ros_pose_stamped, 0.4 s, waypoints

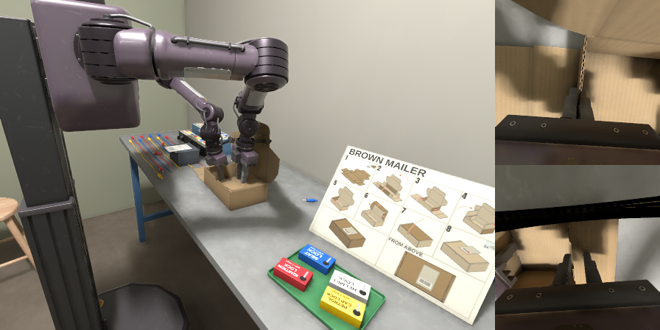R 470 -64 889, 1 10 -99, 2 -99 -10, 20. L 470 113 817, 26 0 -97, 2 -100 0, 3. Base. Camera 25 -813 1303, 49 79 -38, 86 -50 7
right_pose: {position: {x: 0.4697, y: -0.0636, z: 0.8887}, orientation: {x: -0.999, y: -0.008, z: -0.007, w: 0.051}}
right_gripper: {position: 0.0200}
left_pose: {position: {x: 0.4699, y: 0.1130, z: 0.8172}, orientation: {x: -0.992, y: -0.010, z: -0.129, w: 0.001}}
left_gripper: {position: 0.0026}
base: {forward: 0.0000, left: 0.0000, turn_left: 0.000}

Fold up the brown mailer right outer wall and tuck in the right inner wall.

right_pose: {position: {x: 0.4760, y: -0.0745, z: 0.8527}, orientation: {x: -0.997, y: -0.008, z: -0.073, w: 0.026}}
right_gripper: {position: 0.0000}
left_pose: {position: {x: 0.4699, y: 0.1143, z: 0.8089}, orientation: {x: -0.991, y: -0.011, z: -0.131, w: 0.002}}
left_gripper: {position: 0.0000}
base: {forward: 0.0000, left: -0.0001, turn_left: 0.000}
